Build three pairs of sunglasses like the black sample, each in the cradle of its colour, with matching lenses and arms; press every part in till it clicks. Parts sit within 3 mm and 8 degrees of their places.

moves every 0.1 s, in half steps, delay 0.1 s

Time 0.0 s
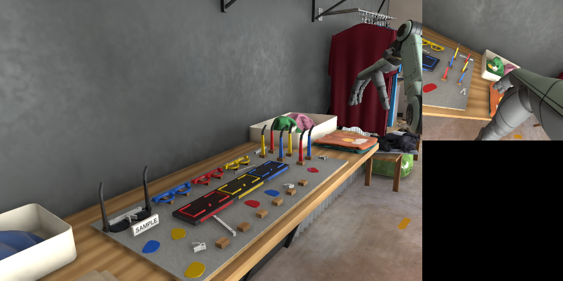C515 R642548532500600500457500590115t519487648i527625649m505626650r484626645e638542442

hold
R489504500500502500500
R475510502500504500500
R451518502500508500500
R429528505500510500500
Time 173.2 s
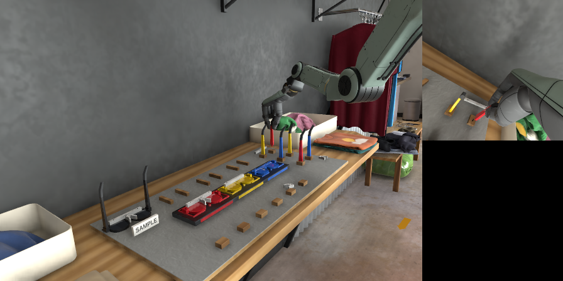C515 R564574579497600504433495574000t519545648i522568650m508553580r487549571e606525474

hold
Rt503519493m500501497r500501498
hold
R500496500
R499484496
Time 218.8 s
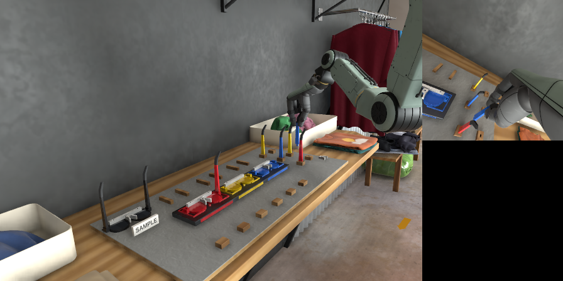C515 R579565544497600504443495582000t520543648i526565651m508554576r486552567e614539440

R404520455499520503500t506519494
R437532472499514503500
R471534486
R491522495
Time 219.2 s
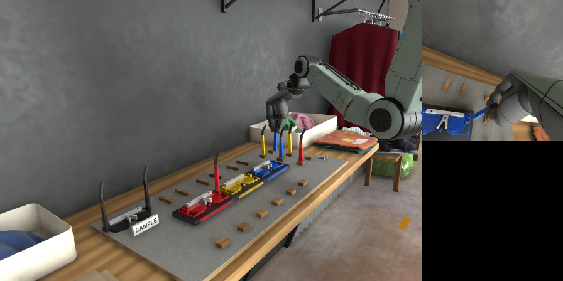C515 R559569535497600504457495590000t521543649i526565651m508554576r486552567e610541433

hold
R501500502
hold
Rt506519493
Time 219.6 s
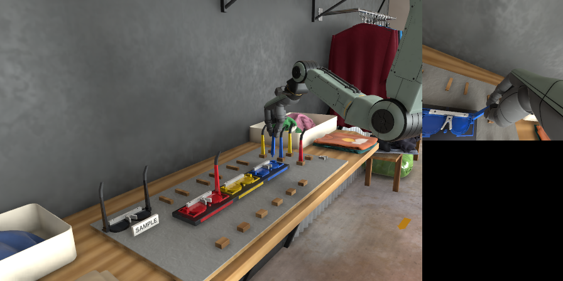C515 R557572534496600504457495590000t522543649i526565651m508554576r486552567e610541431

R498504501500490500500
R498510501502482499500
R498514501501480497500
R498516501499482498500
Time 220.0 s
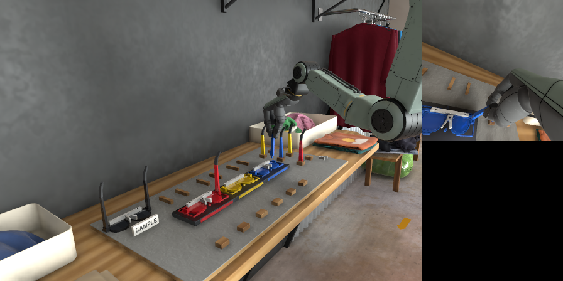C515 R557573534496600504451495587000t523543649i526566651m508554576r486552567e610541432

R498512501500490500500
R500510500
R500508500
R500506500
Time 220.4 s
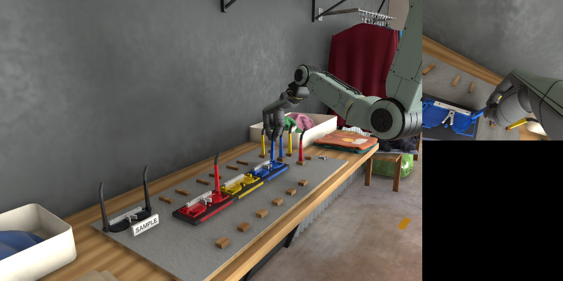C515 R557576534497600504444495583000t524543649i526566651m508554576r486552567e610541432

R500504500
hold
hold
hold
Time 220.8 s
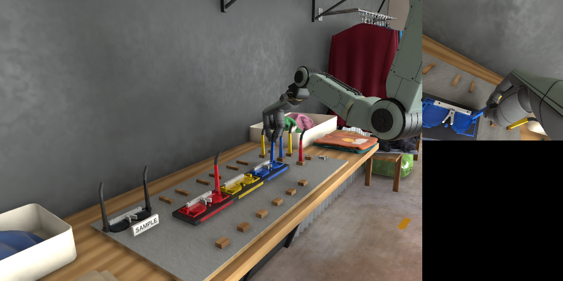C515 R557577535496600504444495583000t524543649i526566651m508554576r486552567e610541432

R502504499t505528488i502471486r500500501
R502508499t506536484i504464481
R499512498t506536483
R499516498i508465482
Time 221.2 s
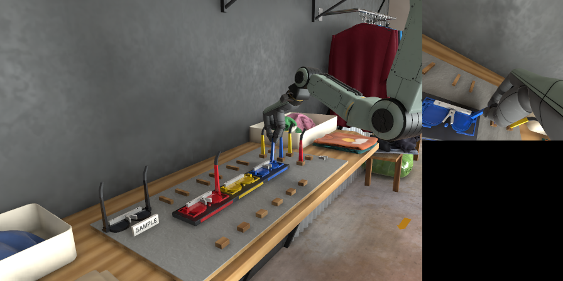C515 R557577535496600504444495583000t525543648i522566650m508554576r486552568e611541432

R501520497t504535484r500500499
R501522497
R501524497
Rt499534484i507463480
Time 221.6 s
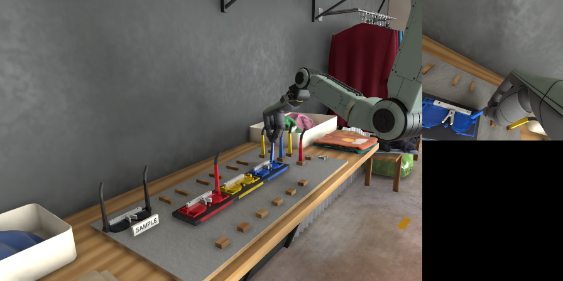C515 R557577535496600505444494583000t525544648i522566651m508554576r486552567e611541432

hold
hold
R500528496t502538481i508459476
R500532496t502539480i508458475
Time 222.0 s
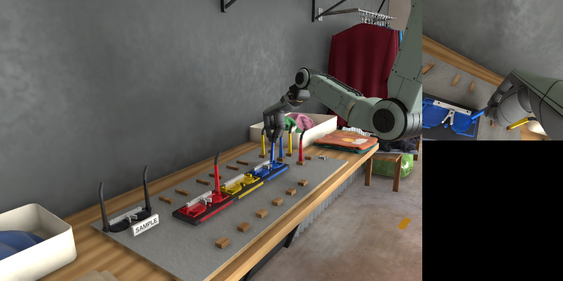C515 R557577535495600505444493583000t523545648i522567651m508554576r486552567e611541432

hold
hold
hold
R502536495
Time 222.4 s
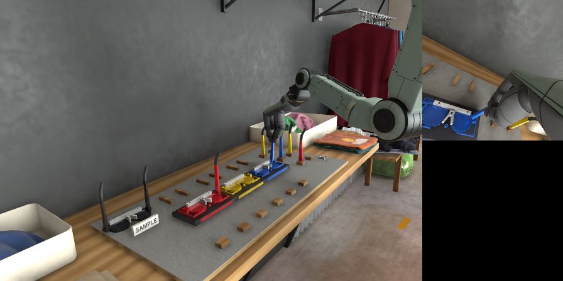C515 R557578535495600505444493583000t523545648i522566651m508555576r486552567e611541432

R501540493
R501540493
hold
hold
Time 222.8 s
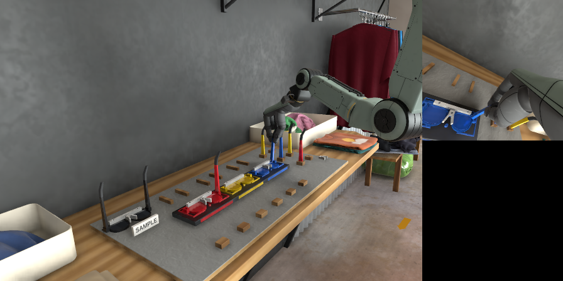C515 R557578534495600505444493583000t523545648i522567651m508555575r486552567e611541432

R501546493
R501548493
R501550493
hold
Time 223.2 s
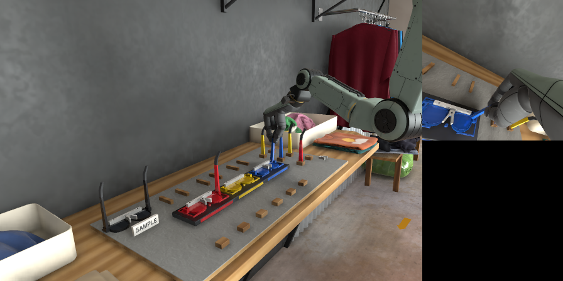C515 R557578534495600506444492583000t523545647i522567651m508555575r486552567e611541431

hold
R500550494
R501552493
hold
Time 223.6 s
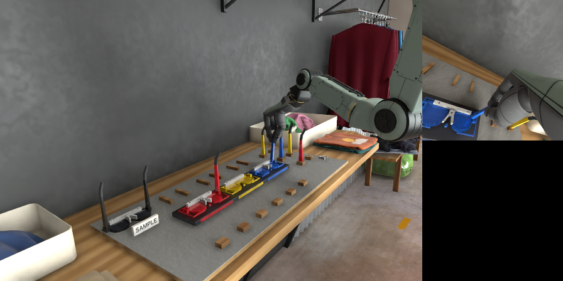C515 R557578535495600506444492583000t523545647i522567651m508555575r486552567e611541432

hold
hold
R498540494
R499528496
R497516499
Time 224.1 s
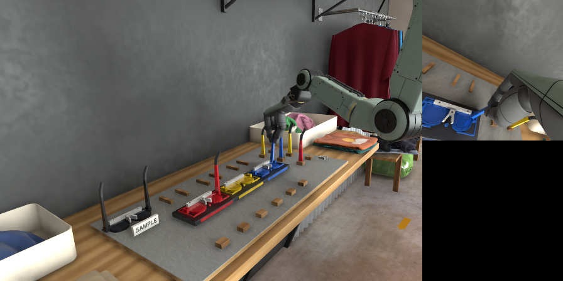C515 R557578534495600505444493583000t523545647i522567651m508555575r486552567e611541431

R498504501
R500494500
R500482500501498497500
R500480500501492497500
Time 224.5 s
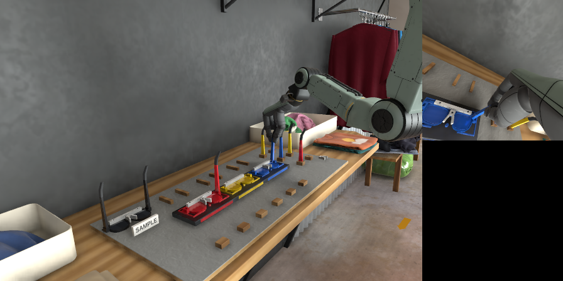C515 R557577534496600504444495583000t522545648i522567651m508554576r486552567e611542432

R499488498503486497500
R500494500503484497500
R500498500503484497500
R500498500504484499500
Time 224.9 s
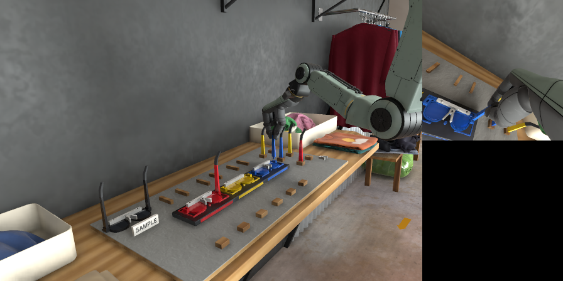C515 R557574534498600505437495577000t521545648i522567651m508554576r486552567e610541434

R499498498504482499500
R502498499503482497500t505539480
R502498499503484497500
R500498500502484499500
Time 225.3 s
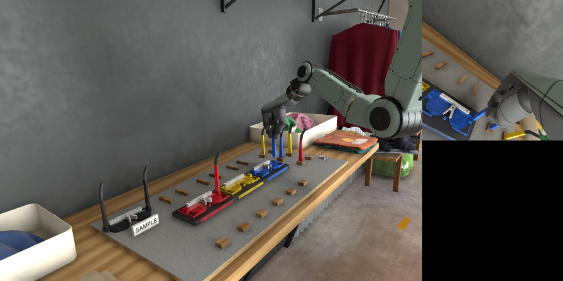C515 R557573534499600508427494568000t521545648i522567651m508554576r486552567e610541435

R500500500502484499500
R500500500504484499500
R499498498504486499500
R499498498502492499500
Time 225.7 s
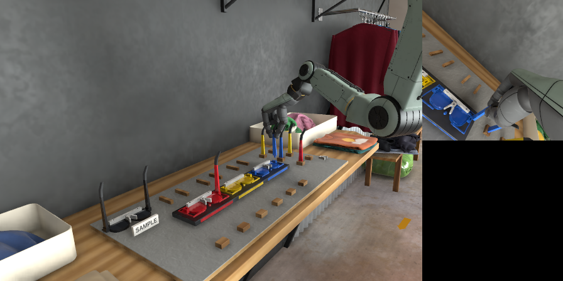C515 R557573534499599510419493558000t521545648i522567651m508554576r486552567e611540436

hold
hold
R502502499499508503500t506539480
R502504499497516503500
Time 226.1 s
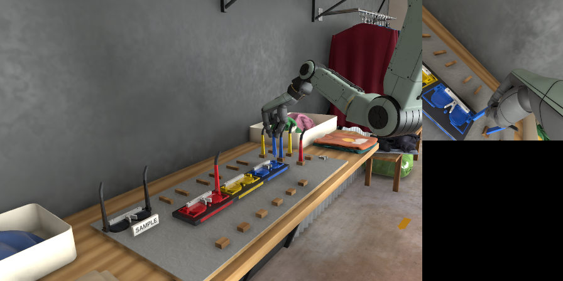C515 R557573534499599511417493555000t521545648i522567651m508554576r486552567e611540436

R504504499498520505500
R504504499498520505500
R502510499498518505500
R502512499499514503500
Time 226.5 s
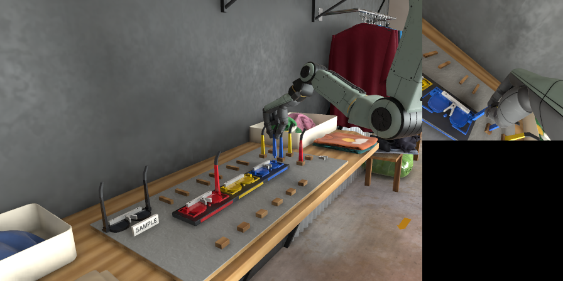C515 R558574534497600509426492566000t521545648i522567651m508554576r486552567e611541434

R502512499
R500508500
R499508498
R499508498
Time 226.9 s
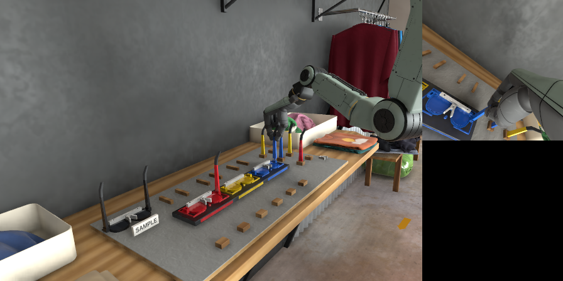C515 R558576534497600509430491571000t521545648i522567651m508554576r486552567e612541432

R500510500500500500500
hold
hold
R499500498
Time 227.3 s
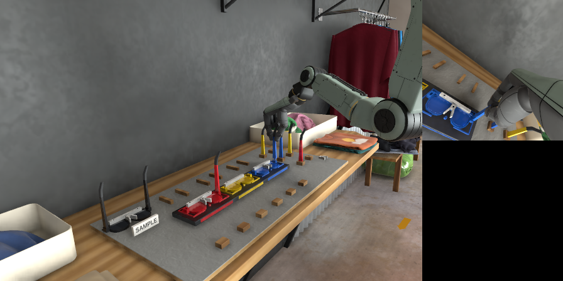C515 R558576534496599509430491571000t521545648i522567651m508554576r486552567e612541432

R499494498
R498496501500496500500t507540480i509458476
R498500501500494500500
R500504500
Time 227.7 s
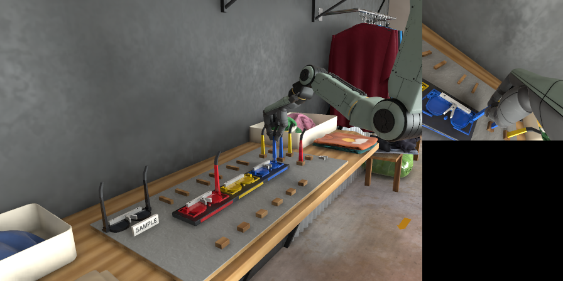C515 R557575534496600509429491570000t522545648i522567651m508554576r486552567e612541432

R500506500
R500508500
R500510500
hold
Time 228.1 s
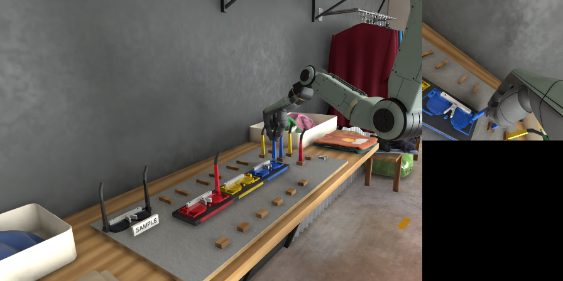C515 R557576534496599509428491569000t522545648i522567651m508554576r486552567e612541432

hold
R500502500
R500494500500496500500
R500494500500492500500
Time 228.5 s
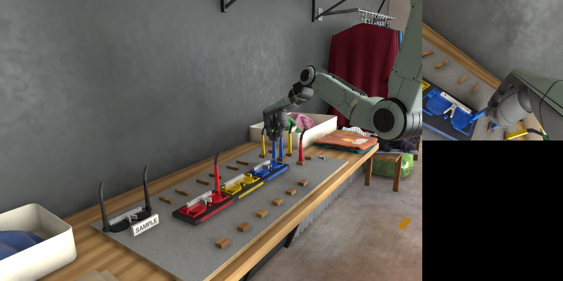C515 R558576534496600509428491569000t522545648i522567651m508554576r486552567e612541432

R501496502500490500500
R503500501500490500500
R502504499500492500500
R500506500
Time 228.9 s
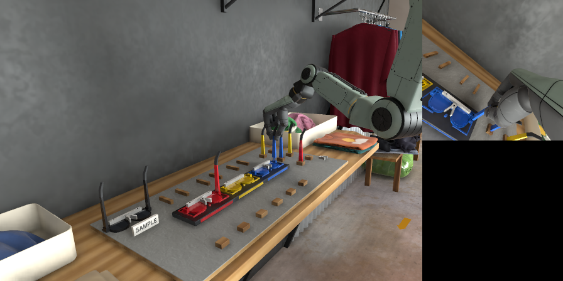C515 R558575534496600509424491564000t522545648i522567651m508554576r486552567e612541434

R500506500
R500506500
R500508500
hold
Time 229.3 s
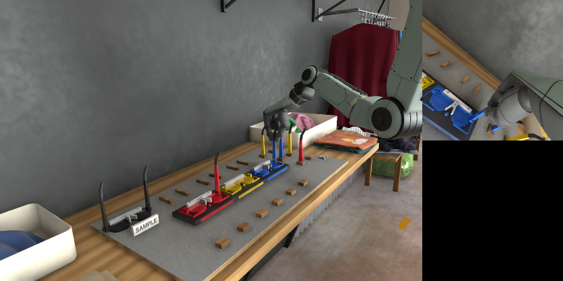C515 R558576534496600509423491563000t522545648i522567651m508554576r486552567e612541434

hold
hold
R499504498t506538481i509460478
R499508498t506537482i508461479
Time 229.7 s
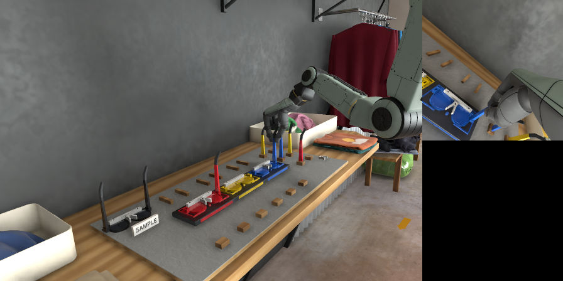C515 R558577534495600509423491563000t522545648i522567651m508554576r486552567e612541434

R502512499
R502512499t506536483i508462480
R501516497
R499520498
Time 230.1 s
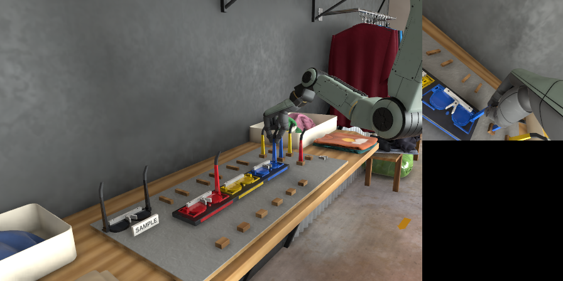C515 R558578534495599509423490563000t522545648i522567651m508554576r486552567e612541433

hold
Rt505535484i508463481
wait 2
R498512501
R496506501t504527489i506471487
R498506501t501509497i501490497
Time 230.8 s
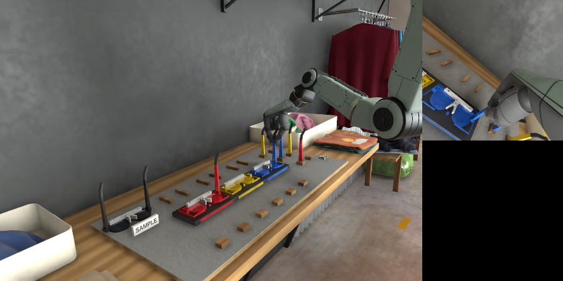C515 R558578534495599509423490563000t522545648i522567651m508554576r486552567e612541434

R498506501t500500499i500501500
R500506500t500499500
hold
Rt501500500i500500499
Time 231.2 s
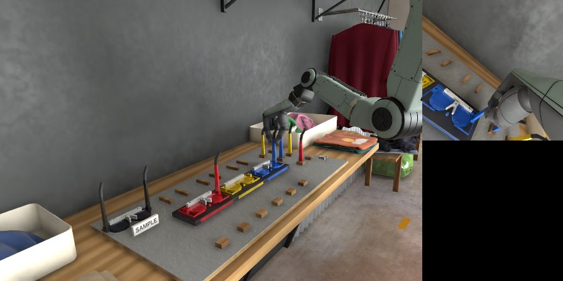C515 R557578534495599509423491563000t522543648i521569651m508554576r486552567e612541434

Rt500498500i499503500
Rt499494500i499508499m500498503r500499504
Rt498489500i499512499m500499504r500499506
Ri499509499m500499509r501499506
